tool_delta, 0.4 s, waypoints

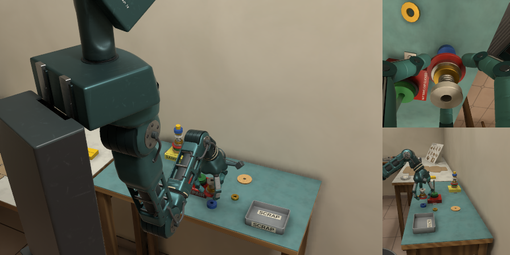R 57 881 1094, 0 100 -1, -70 0 -71, 50, tips 0 -33 152, 29 16 152, -30 17 152. Base. Camera 949, -1 50 87, 100 2 0

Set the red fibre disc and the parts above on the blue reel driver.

R500500540500500500485t500512496i484490494m516490494 B500500500
